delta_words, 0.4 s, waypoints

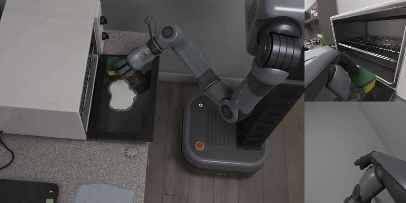R -38 927 1002, -64 14 -76, -73 -43 54, 96, tips 17 -13 122, 29 106 124, 6 107 125, -18 107 121. L -62 1353 810, -59 79 15, 51 22 83, 45, tips 17 -16 124, 26 -75 124, 6 -79 125, -15 -73 121. Camera 2312, 4 90 43, 100 -4 0

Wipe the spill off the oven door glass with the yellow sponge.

R right 0 L right 2 down 7 away 2 tipaway 0 close 16t500493499i500501500m500504499r500502500
